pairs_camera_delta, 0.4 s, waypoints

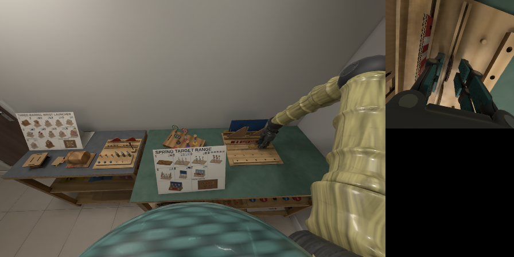R 541 126 1003, 0 70 71, 3 71 -70, 30. Base. Camera 1665, 0 -70 -71

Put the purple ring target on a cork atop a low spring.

position x=+0 y=+13 z=+14 rotation rx=+0.2 ry=+0.0 rz=+0.0 | base forward=+0 left=+0 turn_left=+0.0
